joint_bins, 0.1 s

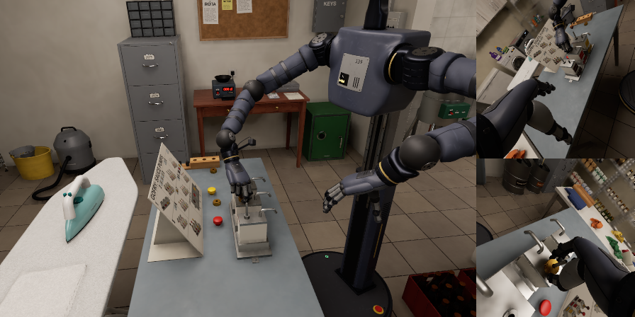R joints 58 23 -85 67 99 -50 -62, 531 -35 149, 0 -1 -100, -3 100 -1, 25, tips 13 26 124, 26 66 126, 6 66 125, -10 40 60, -21 39 54. L joints 74 91 -91 109 114 -46 -51, 420 381 327, 0 0 -100, -57 82 0, 96, tips 15 12 123, 21 -106 124, 4 -106 125, -13 -107 122, -28 -104 102. Torso joints 934. Base. Camera 934 839 807, -36 -81 -46, -91 41 -2

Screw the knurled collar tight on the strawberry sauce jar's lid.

130 133 120 140 105 143 173 26 128 128 128 128 128 128 128 128 128 128 129 127 128 129 127 128 128 128 128 128 128 128 255 128 128 128 128 128 128 128 128 128 128 128 128 128 128 128 128 128 128 128
